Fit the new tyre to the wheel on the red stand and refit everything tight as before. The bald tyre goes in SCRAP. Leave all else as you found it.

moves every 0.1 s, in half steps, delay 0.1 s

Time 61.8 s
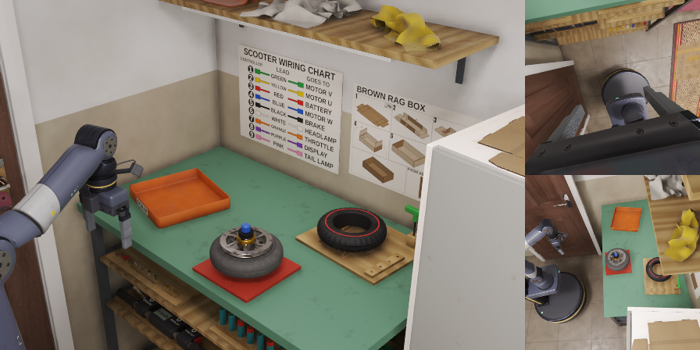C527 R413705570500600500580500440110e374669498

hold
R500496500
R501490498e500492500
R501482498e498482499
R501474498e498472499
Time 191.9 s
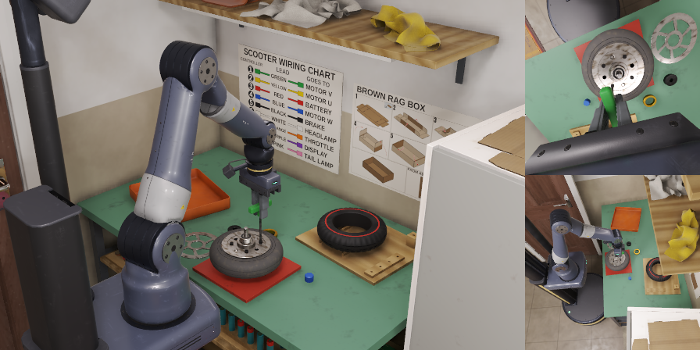C527 R497725628500600500433500574015e463607577

R500478497500504500500
R500476500500528500500
R497482500500556500500
R496490501500582500500
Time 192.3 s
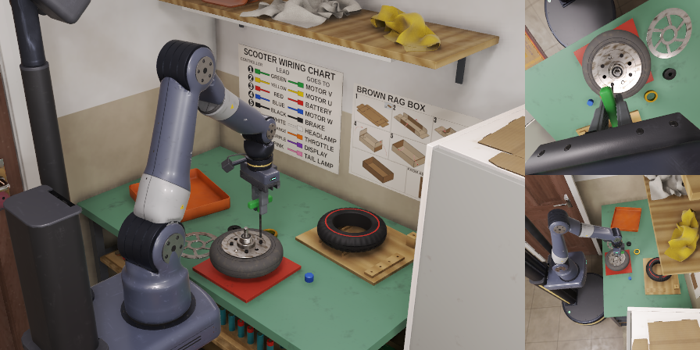C527 R497721628500600500445500583015e461606575

R494492503501600501500
R494496506501608501500
R494496506500612500500
R493496504500610500500
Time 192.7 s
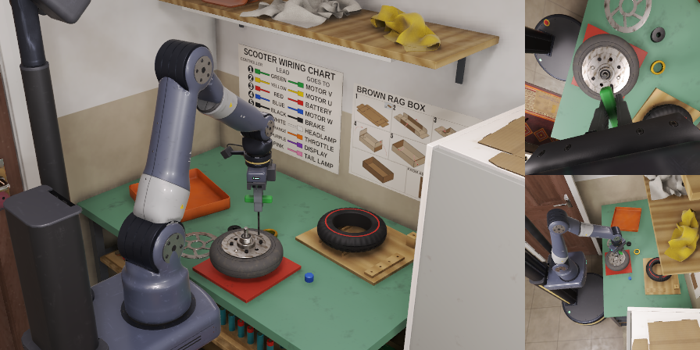C527 R495720629500600500516500599015e461605575

R491496506500612500500
R491498506501612501500
R494498506501610501500
R493498504500610500500
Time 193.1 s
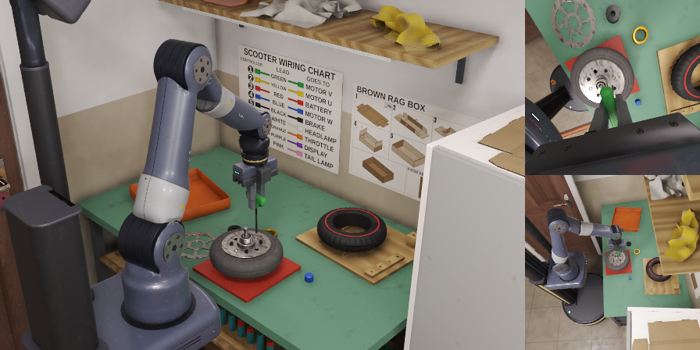C527 R494720630500600500584500554015e460606575

R493498504500610500500
R493498504501612501500
R493498504501610501500
R493498504500608500500
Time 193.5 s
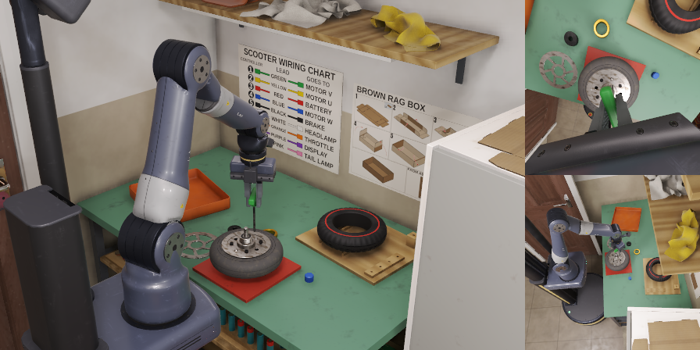C527 R492719632500600500597500475015e459606576

R493498504500612500500
R493498504501612501500
R491498506501612501500
R493498507500608500500
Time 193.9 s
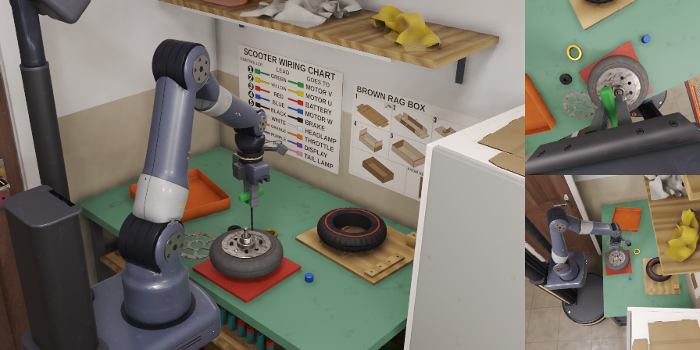C527 R491719633500600500546500411015e459606576

R494498506500610500500
R493498504500610500500
R493498504501612501500
R493498504503610500500
